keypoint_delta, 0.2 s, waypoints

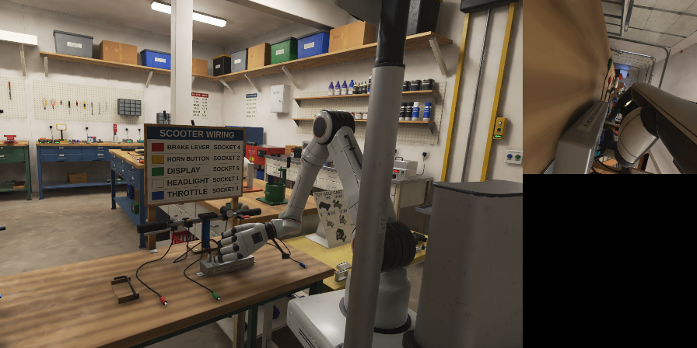R -134 473 1040, -86 43 27, -34 -10 -93, 7, tips 23 46 155, 26 85 157, 10 63 91, -15 60 81, -32 59 73. Camera 522, 1 16 99, 100 -5 0

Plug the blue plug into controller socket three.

R513494495502503505498501494t501497500i499505499m499500510r500498508l502497507
